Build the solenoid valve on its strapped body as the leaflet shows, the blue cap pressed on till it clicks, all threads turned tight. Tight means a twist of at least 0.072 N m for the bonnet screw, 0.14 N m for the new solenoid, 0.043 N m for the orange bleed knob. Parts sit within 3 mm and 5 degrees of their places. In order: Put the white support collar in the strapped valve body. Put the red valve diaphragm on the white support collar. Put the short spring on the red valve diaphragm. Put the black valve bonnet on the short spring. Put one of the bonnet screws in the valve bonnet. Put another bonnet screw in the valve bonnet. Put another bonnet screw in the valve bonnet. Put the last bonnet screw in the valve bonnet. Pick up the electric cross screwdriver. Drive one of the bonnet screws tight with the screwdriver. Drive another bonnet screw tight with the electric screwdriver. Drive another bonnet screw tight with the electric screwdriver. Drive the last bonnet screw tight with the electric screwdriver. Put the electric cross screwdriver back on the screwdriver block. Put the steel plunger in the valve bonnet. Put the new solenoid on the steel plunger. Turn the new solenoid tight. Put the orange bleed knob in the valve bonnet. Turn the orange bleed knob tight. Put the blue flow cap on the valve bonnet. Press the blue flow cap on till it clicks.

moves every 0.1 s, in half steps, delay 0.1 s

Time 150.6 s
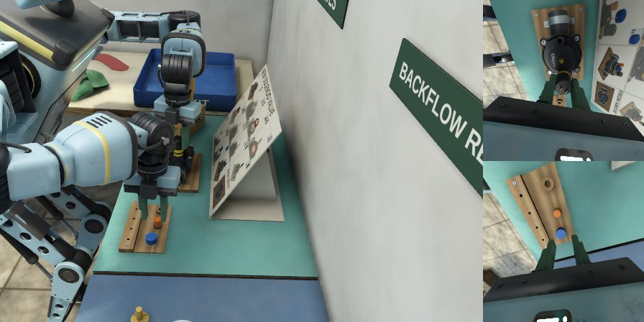C532 R460655433501600500600499496031e407593377 L463645495500600499592499461028e459588573

L500500500500552500500
L500500500500552500500
L500500500500552500500
L500500500500552500500
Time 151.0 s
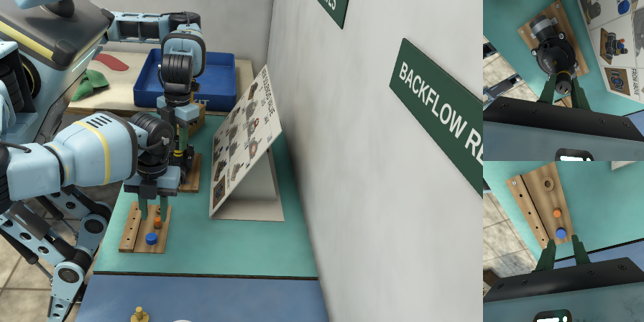C532 R460655433501600500600499496031e407593377 L463645495500600499574499433028e459589573

L500500500500552500500
L500500500500552500500
L500500500501554499500
L500500500500548500500
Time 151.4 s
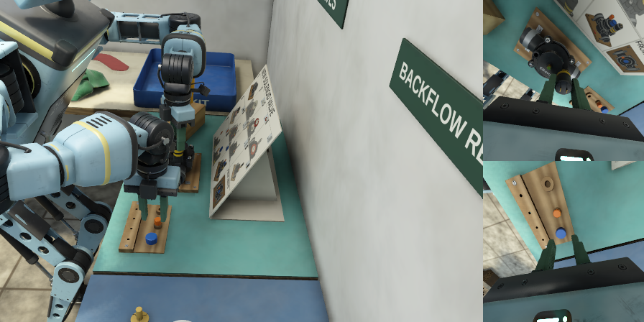C532 R460655433501600500600499496031e407593377 L463645495500600499541499409029e459590573

L500500500500538500500
L501500501500524500500
hold
hold
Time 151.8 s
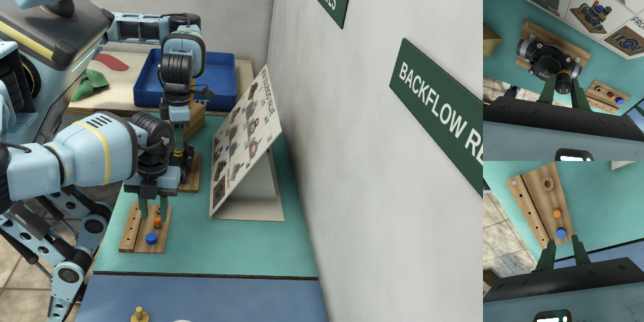C532 R460655433501600500600499496031e407593377 L463645495500600499524499403028e459590573

L500500500500504500510
L500500500500504500509
hold
hold
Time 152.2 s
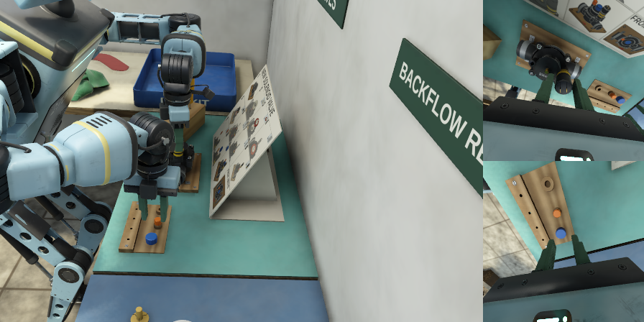C532 R460655433501600500600499496031e407593377 L463645495500600499523499403037e459590573

L500498500
R500502508500496500500 L500488500
R500504520500488500500 L500474500
R499508533500472500500 L500458500
R499512541500456500500 L499446504e497466503
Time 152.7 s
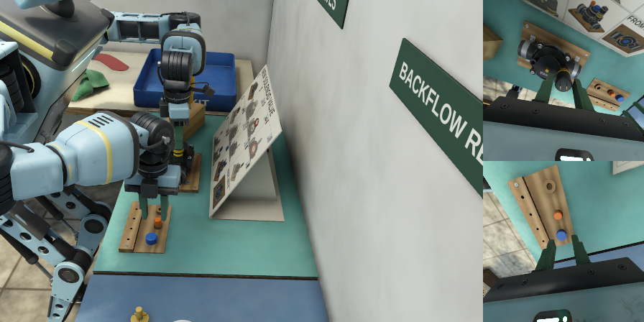C532 R460655435501600500600499503031e410593378 L463642495500600499522499403037e459587573

R499516538500446500500 L487450519e497464517
R499516530500442500500 L474462538
R499514521500450500500 L458478560
R500514511500464500500 L446490576
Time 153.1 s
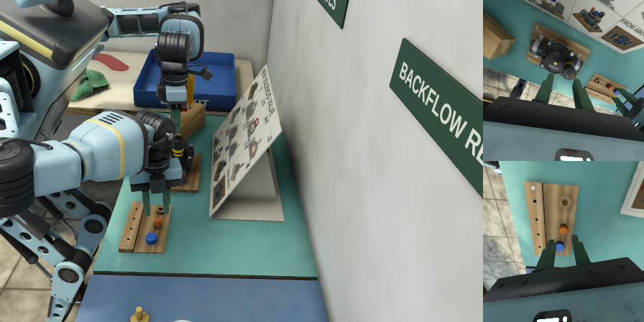C532 R459659443500600500591500541031e415594381 L459632501501600499522499403037e459582581

R500512506500478500500 L440496584501500501500
R499512501500490500500 L440498587
R499512499 L442498588
R500508500 L444500588
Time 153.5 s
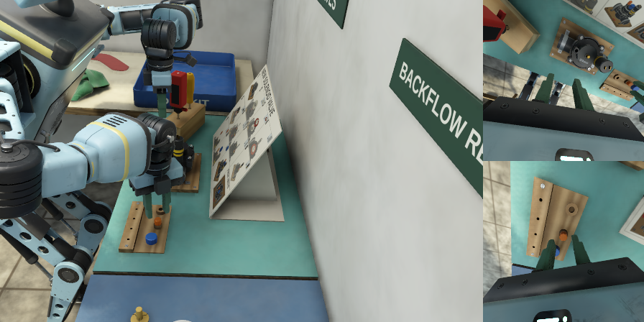C532 R459661444500600500584500554031e416595381 L446631519500600499522499403037e457581598

R500504500 L450500591e477498587
L456500597e467500591
L464498599e459504599
L477498601e445506602
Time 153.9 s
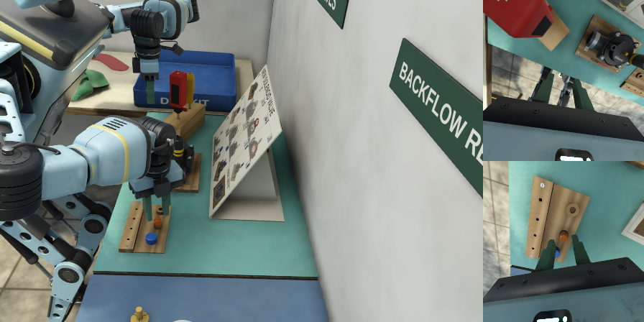C532 R459662444500600500584500554031e416595381 L436631539500600499522499403037e449582618

L497498600
L515498599
L525500597
L528500594
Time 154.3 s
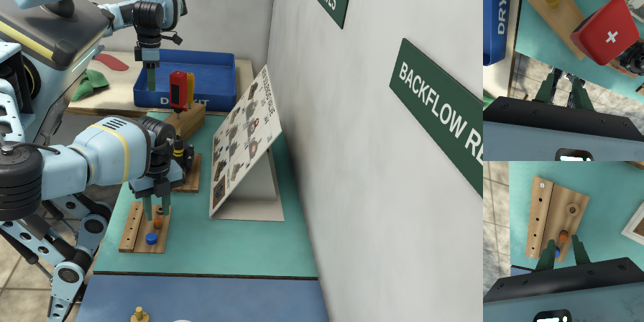C532 R459662444500600500584500554031e416596381 L436630560500600499522499403037e433586640

L535500579
L542500560e450508540
L539500541e469502523
L530498527e483500511
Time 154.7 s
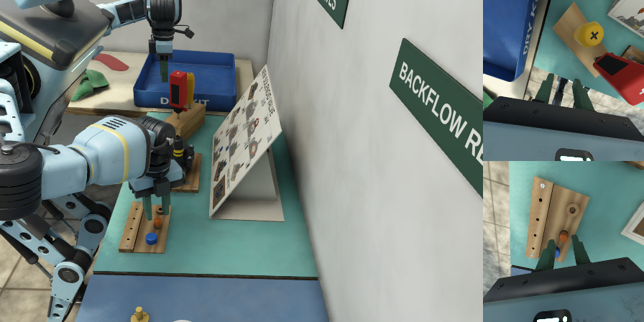C532 R459662444500600500584500554031e416596381 L443630575500600499522499403037e423588649

L519498515
L510500507
L504502501500500500500
hold
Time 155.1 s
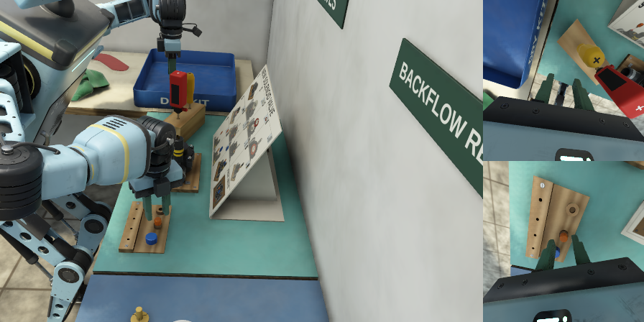C532 R459662444500600500584500554031e416596381 L448630579500600500522500403037e420588650

hold
R500508500
R503518500
R501524499
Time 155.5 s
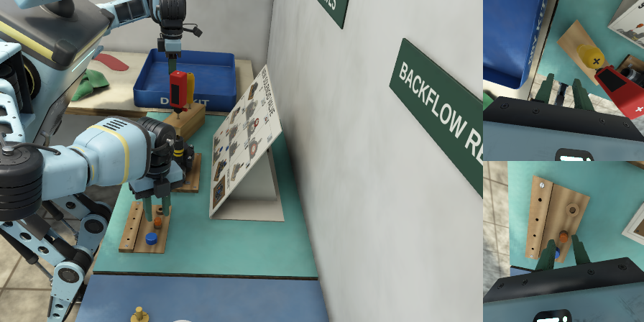C532 R459663444500600500584500554031e416596381 L448630579500600500522500403037e420588650

R500522500
R500514500
R500508500500500500477
hold
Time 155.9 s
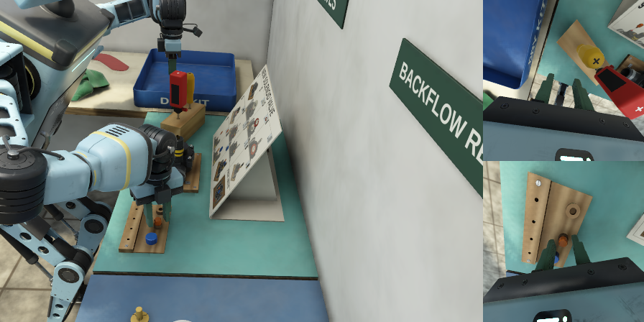C532 R459668444500600500584500554022e416598382 L448630579500600500522500403037e420588650

R500502500
hold
hold
R500502500500500500494
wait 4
R500490500e500490500
R499474501500498500500e499484499
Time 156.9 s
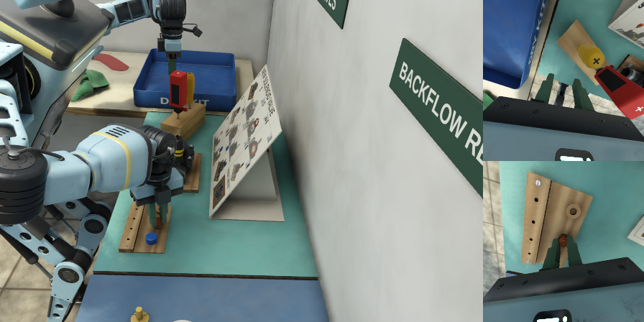C532 R459668444500600500584500554015e416598382 L448630579500600500522500403037e420588650

R497456509500486500500e501482501
R493448521500474500500e509482506
R485446550500460500500e528478517
R475452577500448500500e548478531
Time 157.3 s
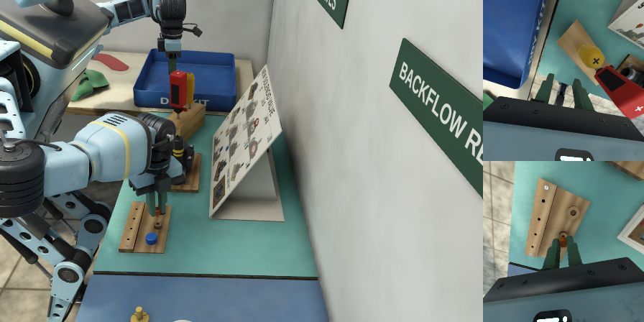C532 R458658447500600500576499565015e419593383 L448630579500600500522500403037e420588650

R473460594500442500500e564482546
R474466601500440500500e573482557
R478472602500436500500e576480568
R483472601500432500500e573480577
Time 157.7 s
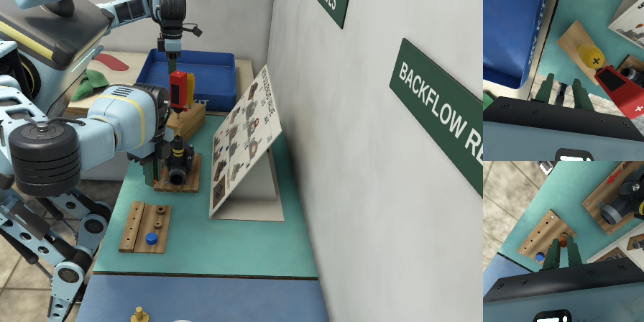C532 R452650468501600500541500591015e434588396 L448630579500600500522500403037e420589650

R491472595501428501500e565480580
R497474589501428501500
R504476582500428500500
R512478576500428500500
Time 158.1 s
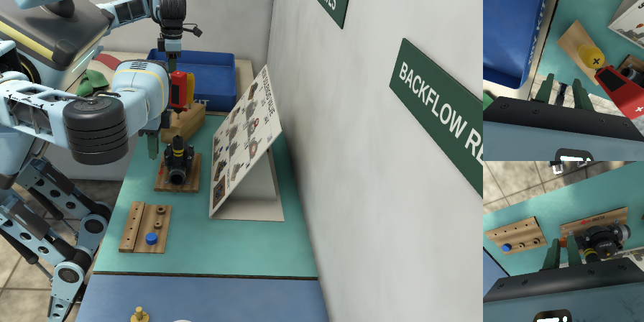C532 R451644486500600500495500600015e444585409 L448630579500600500522500403037e420588650

R521480573501428501500
R529482568501428499500e528494566
R535484559501436499500e520490556
R539486549500446500500
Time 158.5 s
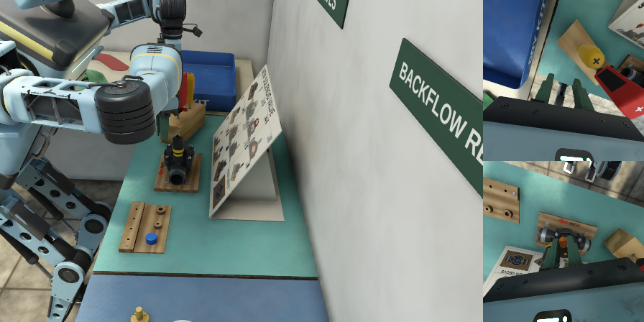C532 R454640501500600500444500583015e452584425 L448630579500600500522500403037e420589650

R540496539500456500500
R536510532500466500500
R523520520501476499500
R511528508501486499500
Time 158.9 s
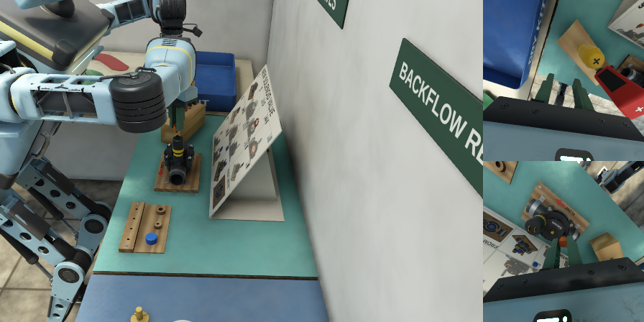C532 R463639511500600500419500559015e455585435 L448630579500600500522500403037e420589650

R504524501501494499500
R501514501500498500500
R500506500
hold
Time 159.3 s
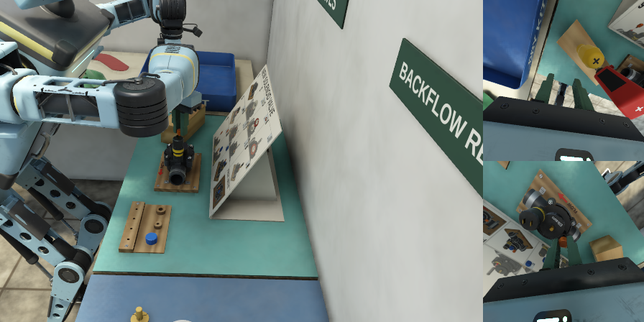C532 R464644512500600500415500553015e455588436 L448630579500600500522500403037e420589650

hold
hold
R500502500
R500506500
R500510500
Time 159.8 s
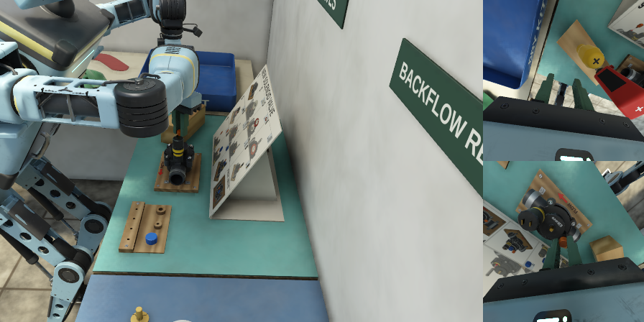C532 R464644512500600500415500553015e455588436 L448630579500600500522500403037e420589650

R500510500
R500510500
R500510500
R500498500
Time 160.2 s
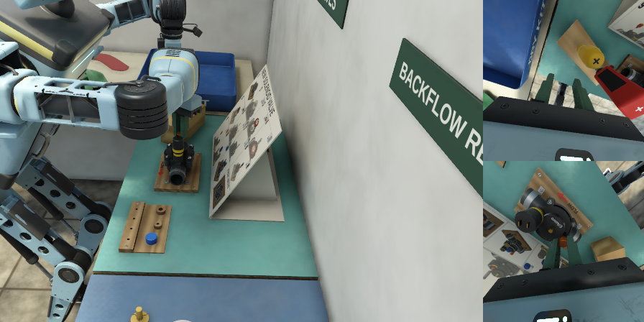C532 R464646512500600500415500553015e455589436 L448630579500600500522500403037e420589650

hold
hold
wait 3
R499502499
R499504499
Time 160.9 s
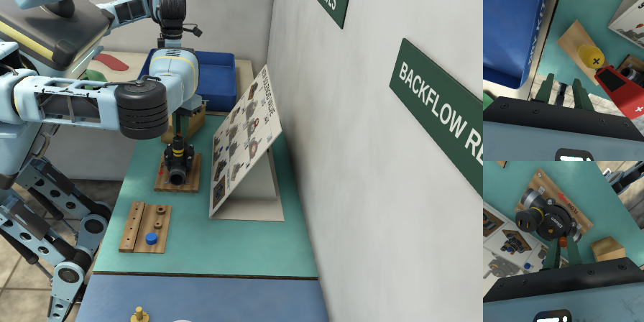C532 R464646512500600500415500553015e455589436 L448630579500600500522500403037e420589650

R500508500
R500510500
R500510500
hold
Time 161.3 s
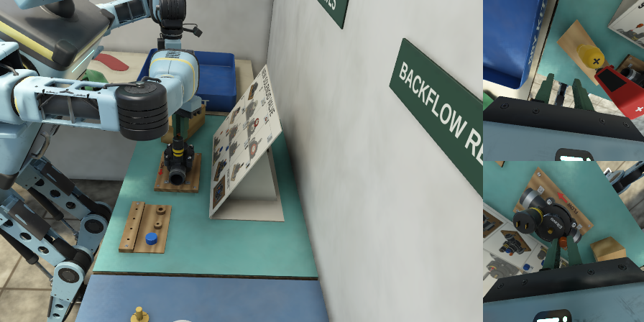C532 R464647512500600500415500553015e455590436 L448630579500600500522500403037e420589650

R500500500
hold
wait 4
R499500499500522500500
R499502499500550500500
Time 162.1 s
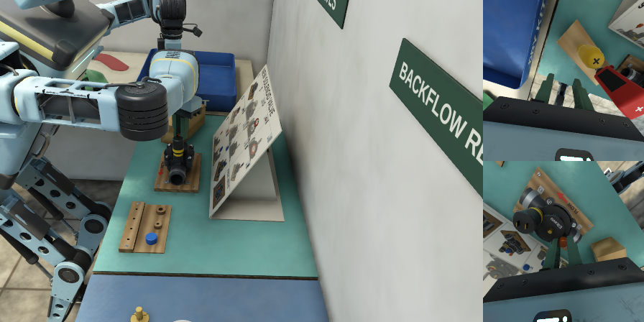C532 R464647512500600500417500555015e455590436 L448630579500600500522500403037e420589650

R499502499500578500500
R499502499500600500500e500494503
R499502499500608500500
R499502499501610501500
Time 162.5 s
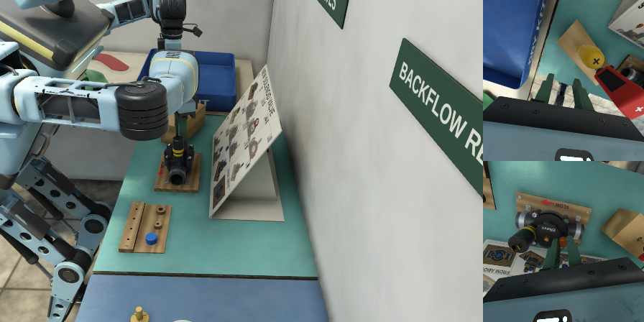C532 R464647512501600500464500593015e455590436 L448630579500600500522500403037e420589650

R499502499501612501500e499496496
R499502499500612500500
R497502500500610500500
R497502500500610500500e500494500
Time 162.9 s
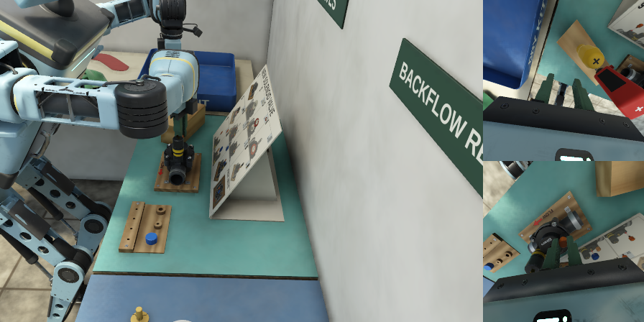C532 R464647512501600500554499584015e455589436 L448630579500600500522500403037e420588650

R499502501501612501500
R499502501501612501500e500492503
R499502501500610500500
R499502501500610500500
